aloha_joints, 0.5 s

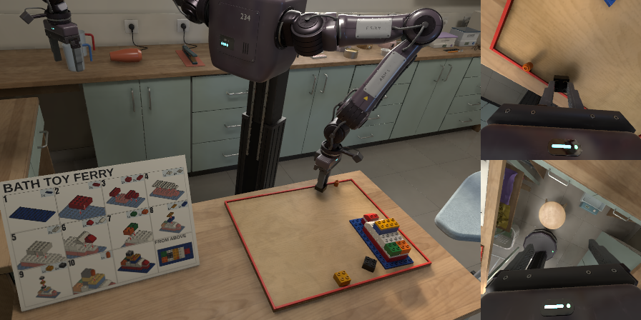R joints -34 140 25 90 -68 40 124, 513 -369 362, 0 0 -100, 0 -100 0, 110. L joints 57 118 -125 133 -27 -24 -6, 99 393 51, 0 0 -100, 100 -2 0, 25. Torso joints 849. Base. Camera 1053 685 779, -68 -46 -57, -60 79 8
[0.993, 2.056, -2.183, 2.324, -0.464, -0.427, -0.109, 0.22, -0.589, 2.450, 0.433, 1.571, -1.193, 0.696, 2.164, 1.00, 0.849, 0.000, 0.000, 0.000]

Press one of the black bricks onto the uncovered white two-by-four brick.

[0.979, 2.190, -1.832, 2.206, -0.761, -0.128, -0.301, 0.17, -0.593, 2.450, 0.434, 1.571, -1.190, 0.694, 2.166, 1.00, 0.851, 0.000, 0.000, 0.000]
